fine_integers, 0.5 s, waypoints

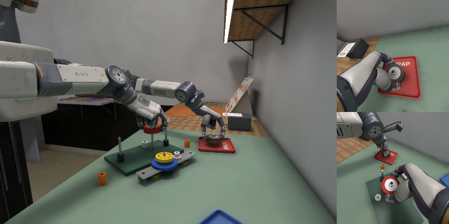R 590 31 930, -5 42 -90, 99 11 0, 57, tips 15 10 124, 24 82 125, 7 82 125, -11 42 56, -22 41 51. L 816 169 860, 12 -23 -96, -88 -47 0, 56, tips 15 -9 124, 24 -80 125, 6 -80 125, -10 -42 56, -22 -42 51. Base. Camera 781 -603 1121, -20 96 -20, 98 20 0
58957,3145,93009,-18605,-20715,-4169,5669,1503,990,12423,2413,8153,12522,652,8166,12504,-1051,4247,5638,-2184,4103,5106,81603,16874,86021,25584,-15373,3411,5619,1478,-904,12416,2381,-8020,12529,588,-8027,12545,-983,-4214,5639,-2197,-4178,5142,0,0,0

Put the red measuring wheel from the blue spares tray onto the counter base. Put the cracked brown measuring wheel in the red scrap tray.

58986,3065,91908,-18608,-20716,-4175,4200,1618,2873,12221,2254,7203,12431,621,7194,12314,-1026,4230,5648,-2104,4026,5145,81575,16889,86099,25564,-15395,3398,4173,1610,-2713,12226,2283,-7023,12413,590,-7103,12378,-995,-4189,5639,-2149,-4141,5171,-1,0,0
